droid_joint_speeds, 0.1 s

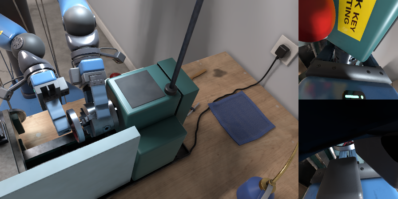R joints -24 22 70 -53 -28 -34, 744 -7 197, 97 2 -25, 25 -1 97, 10. L joints -12 23 81 -3 -49 -81, 744 77 199, 82 -14 -56, 57 0 82, 81. Torso joints 819. Camera 1053 -46 682, -48 41 -78, 50 85 14

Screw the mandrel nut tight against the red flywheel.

[0.11, 0.19, 0.32, 1.75, -0.94, -1.61, 1.00, -0.01, 0.00, -0.01, -0.01, 0.00, 0.01, 0.24, 0.000]
